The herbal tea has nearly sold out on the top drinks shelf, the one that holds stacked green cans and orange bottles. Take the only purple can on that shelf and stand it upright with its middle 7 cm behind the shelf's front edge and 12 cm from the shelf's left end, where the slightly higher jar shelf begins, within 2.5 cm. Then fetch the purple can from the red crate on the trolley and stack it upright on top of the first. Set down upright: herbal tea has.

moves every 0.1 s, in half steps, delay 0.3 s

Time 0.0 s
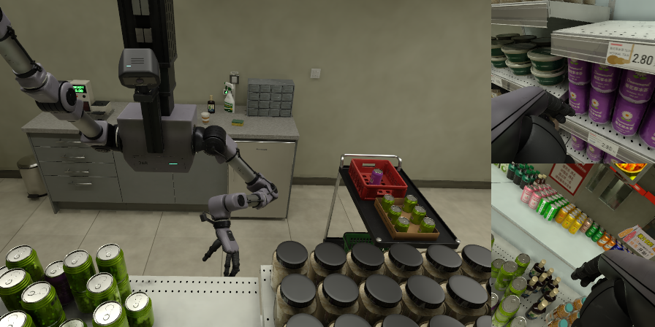C531 R344574420500600500501500400096t515488623i526605624m505606625r484606622l460602603e359589490 L481730452462583459425499566096t515512623i526395624m505394625r484394622l460398603e531718548

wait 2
Rr501490501l500498501
Rr504458494l505476507
Rr505437467l511447495
Rr503449447l512440467
Rr501478457l507462454
Rr500496479l501490466
Rr500499493l499501485
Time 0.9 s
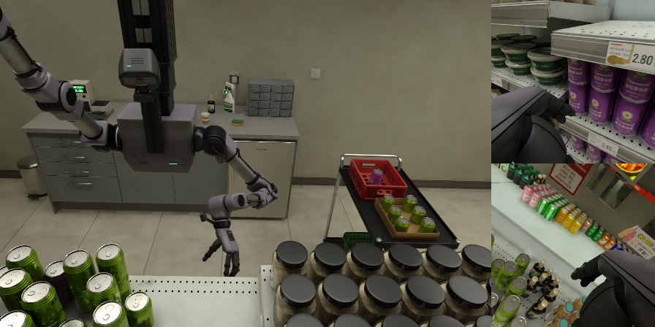C531 R344574420500600500501500400096t515488623i526605624m505606625r488562614l466575610e359589490 L481730452462583459425499566096t515512623i526395624m505394625r484394622l460398603e531718548

Rr500500495l500501494
Rl500500496 B499503501
B497510504
B495520508
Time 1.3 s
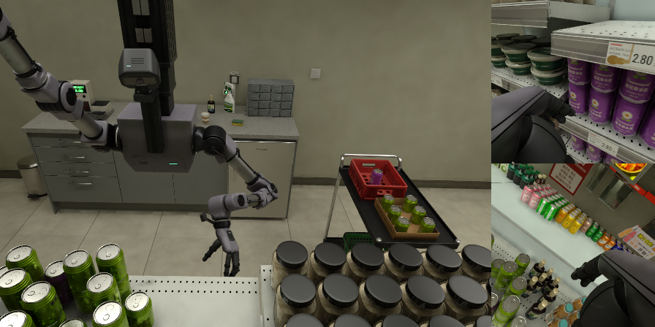C531 R344574420500600500501500400096t515488623i526605624m505606625r489539570l473538563e359589490 L481730452462583459425499566096t515512623i526395624m505394625r484394622l460398603e531718548

B492531512
B489541515
B487549518
B485554521
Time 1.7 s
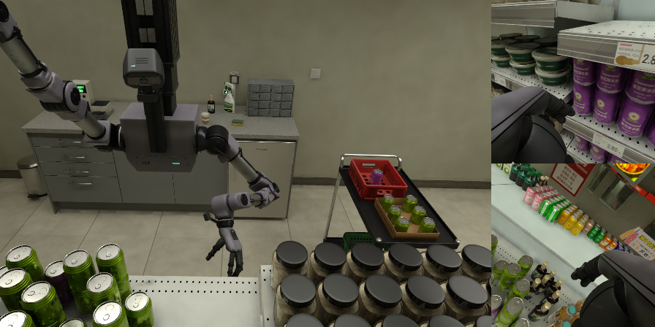C531 R350574420500600500502500400096t515488623i526605624m505606625r489540566l473538560e364589490 L486730454463583458424499565096t515512623i526395624m505394625r484394622l460398603e535718550

B483558523
B482563524
B482566525
B482566526
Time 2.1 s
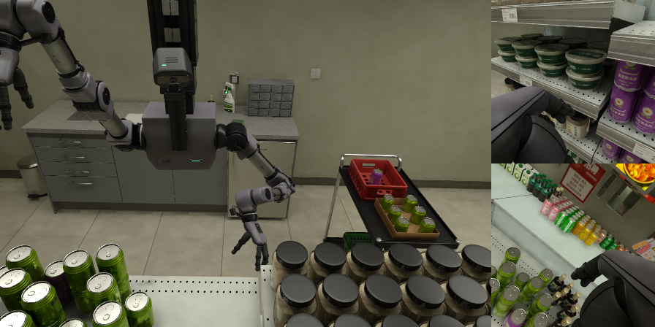C531 R378574423500600500507500400096t515488623i526605624m505606625r489540566l473538560e387589493 L512730463465583456421499561096t515512623i526395624m505394625r484394622l460398603e555718562

B482563525
B483560523
B484555521
B486549519
